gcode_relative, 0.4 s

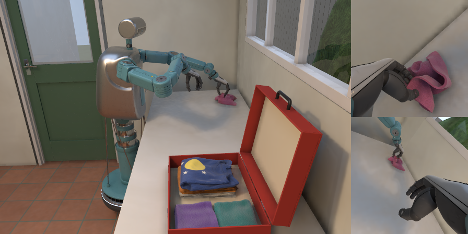R 472 -151 222, 0 0 -100, 89 45 0, 41, tips 15 19 124, 21 75 125, 4 75 125. L 734 221 57, 0 0 -100, -100 3 0, 29, tips 15 -25 124, 21 -69 126, 4 -69 126. Base. Camera 293 -1876 749, 3 92 -38, 100 -5 -5

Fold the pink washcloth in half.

T1 G91 G1 X0.0 Y0.0 Z0.0 A0.0 B0.0 C0.0 S41.6
T2 G91 G1 X-3.1 Y0.0 Z-4.8 A0.0 B0.0 C0.0 S19.0
T2 M100 (thumb) 0.2 -5.2 -0.1
T2 M100 (index) 0.0 5.2 0.5
T2 M100 (middle) 0.0 4.1 0.0
